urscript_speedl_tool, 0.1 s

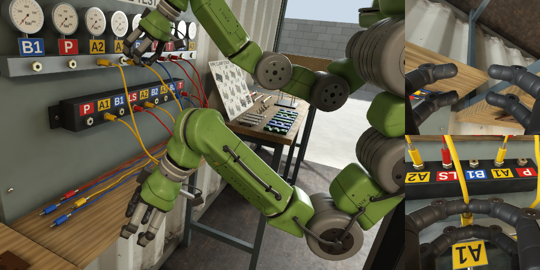R -177 100 766, -53 84 9, -35 -13 -93, 0, tips 19 -11 131, 18 2 130, -18 5 133, -18 -5 133. L -104 391 451, -46 89 -5, 9 0 -100, 32, tips 18 24 131, 18 -24 131, -18 -24 131, -18 24 131. Base. Camera 452, 4 36 93, 100 -10 0

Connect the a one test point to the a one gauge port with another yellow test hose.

speedl(in_tool([-0.014, -0.002, 0.008, 0.00, 0.00, 0.00]), a=5) # right
rq_move(255) # right
set_thumb([0.000, 0.000, 0.000]) # right
set_index([0.000, 0.000, 0.000]) # right
set_middle([0.000, 0.000, 0.000]) # right
set_ring([0.000, 0.000, 0.000]) # right
speedl(in_tool([0.000, 0.000, 0.000, 0.00, 0.00, 0.00]), a=5) # left
rq_move(191) # left
set_thumb([0.000, 0.000, 0.000]) # left
set_index([0.000, 0.000, 0.000]) # left
set_middle([0.000, 0.000, 0.000]) # left
set_ring([0.000, 0.000, 0.000]) # left
set_base([0.000, 0.000, 0.00])
